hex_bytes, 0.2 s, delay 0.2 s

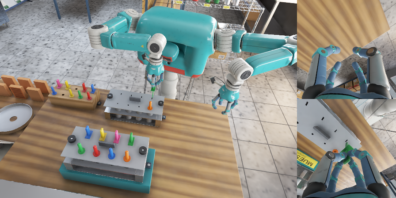R 56 603 718, 0 100 0, 99 0 -16, 1, tips 0 -7 121, 12 0 122, 0 8 121, -12 0 122. L 373 627 595, 0 100 0, 4 0 100, 43, tips 0 28 123, 28 0 123, 0 -28 123, -29 0 123. Camera 810, 4 70 71, 100 -5 0

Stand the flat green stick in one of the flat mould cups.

8117E6843829805802FFF800800800800800800800800800800800800800800800800800800A7A800800800800800800800800800800800800
